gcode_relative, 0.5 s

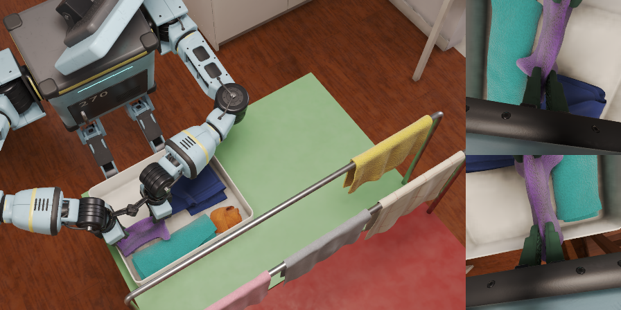R 482 -160 923, -1 21 -98, 100 0 -1, 8. L 485 -60 920, 0 -22 -98, -100 0 0, 9. Base. Camera 1155 -113 2372, -44 21 -87, 51 86 -4

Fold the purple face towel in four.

T1 G91 G1 X-28.2 Y-1.0 Z-30.5 A-0.1 B-2.0 C-0.1 S5.3
T2 G91 G1 X-28.2 Y-1.1 Z-30.6 A-0.3 B-2.3 C-0.1 S4.9
